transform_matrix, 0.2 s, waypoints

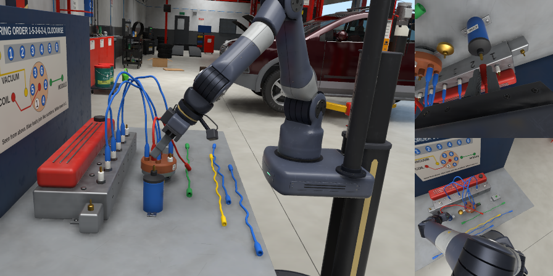R 523 282 984, 57 -10 -82, 17 99 -1, 14. Base. Camera 456 1227 1293, -6 -96 -27, -100 5 6
matrix: -0.806 0.167 0.568 0.523 0.131 0.986 -0.104 0.282 -0.578 -0.009 -0.816 0.984; gripper: 0.014
base: 0.000 0.000 0.000

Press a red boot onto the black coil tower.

matrix: -0.806 0.167 0.568 0.523 0.130 0.986 -0.105 0.282 -0.578 -0.010 -0.816 0.981; gripper: 0.000
